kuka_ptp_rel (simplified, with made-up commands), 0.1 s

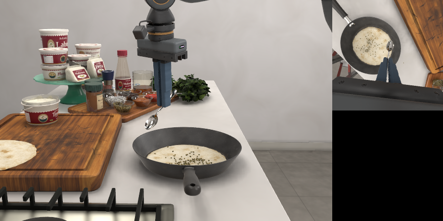R joints -53 25 76 -6 82 139, 469 479 152, 4 -10 -99, 100 8 4, 6. Torso joints 523. Camera -221 1134 390, 69 -67 -27, -69 -72 0

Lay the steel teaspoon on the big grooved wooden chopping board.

PTP_REL {A1 1.74, A2 0.73, A3 -0.67, A4 2.42, A5 -3.37, A6 -0.53}
GRIP(3.2)
